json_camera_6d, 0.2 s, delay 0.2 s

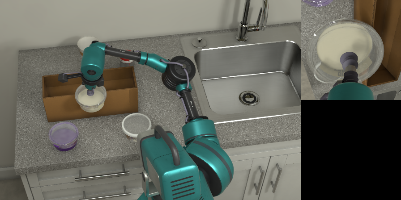R -206 -23 1701, -16 49 86, -37 -84 41, 0. Camera 1427, 0 -68 -73
{"arm": {"position": [-0.206, -0.023, 1.701], "rotation": [-0.918, 0.250, -0.308, -0.365, -0.837, 0.408], "gripper": 0.000}}

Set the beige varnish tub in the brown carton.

{"arm": {"position": [-0.261, -0.086, 1.746], "rotation": [-0.917, 0.275, -0.287, -0.361, -0.879, 0.312], "gripper": 0.000}}
